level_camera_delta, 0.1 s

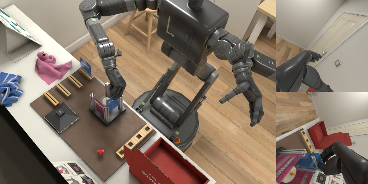R -50 1202 756, -28 84 -47, 81 -5 -58, 0, tips 16 41 124, 22 54 125, 5 52 126, -10 40 61, -20 37 58. L 370 832 482, -60 19 -77, -79 -4 61, 96, tips 15 12 123, 21 -106 124, 4 -106 125, -13 -107 122, -28 -104 102. Base. Camera 2205, 5 84 55, 100 -5 0

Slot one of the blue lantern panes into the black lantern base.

R500529500t502520491i499491496m500488494r500500499l501500500 L500500500 B500500500
